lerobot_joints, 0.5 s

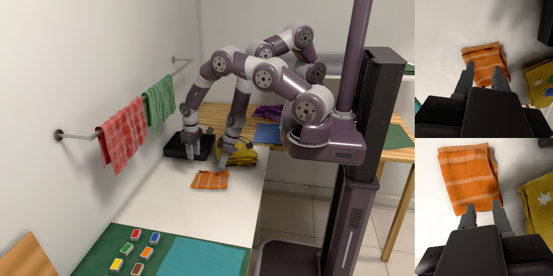R joints -34 27 68 72 -99 8 124, 394 -5 848, 28 2 -96, 14 -99 2, 32. L joints -19 62 6 78 1 34 0, 515 27 897, 0 -1 -100, -33 -94 1, 35. Torso joints 799. Base. Camera 128 1053 1565, 26 -84 -48, -96 -27 -5
{"right_j1.pos": -33.7, "right_j2.pos": 26.6, "right_j3.pos": 67.8, "right_j4.pos": 72.3, "right_j5.pos": -99.0, "right_j6.pos": 8.1, "right_j7.pos": 123.5, "right_grip.pos": 34, "left_j1.pos": -19.4, "left_j2.pos": 61.6, "left_j3.pos": 6.5, "left_j4.pos": 77.6, "left_j5.pos": 0.6, "left_j6.pos": 34.4, "left_j7.pos": -0.3, "left_grip.pos": 37, "t1.pos": 799.3, "forward.pos": 0.0, "left.pos": 0.0, "turn_left.pos": 0.0}

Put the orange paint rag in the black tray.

{"right_j1.pos": -38.7, "right_j2.pos": 43.9, "right_j3.pos": 39.7, "right_j4.pos": 83.2, "right_j5.pos": -83.4, "right_j6.pos": 10.5, "right_j7.pos": 114.8, "right_grip.pos": 37, "left_j1.pos": -11.4, "left_j2.pos": 53.2, "left_j3.pos": 7.5, "left_j4.pos": 84.6, "left_j5.pos": 0.3, "left_j6.pos": 35.2, "left_j7.pos": -20.1, "left_grip.pos": 41, "t1.pos": 799.3, "forward.pos": 0.0, "left.pos": 0.0, "turn_left.pos": 0.0}
